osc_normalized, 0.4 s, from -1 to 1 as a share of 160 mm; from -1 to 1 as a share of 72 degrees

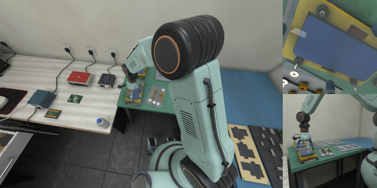R 408 266 878, 1 0 -100, 99 -17 1, 134, tips 0 -74 148, 63 36 147, -68 40 148. Base. Camera 39 210 1503, 49 0 -87, -1 -100 0

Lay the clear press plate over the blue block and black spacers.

[0.001, 0.000, -0.014, 0.000, 0.000, 0.000, -0.68, 0.000, 0.000, 0.000, -0.007, 0.010, 0.000, 0.000, 0.000, 0.000, 0.000, 0.000, 0.000]
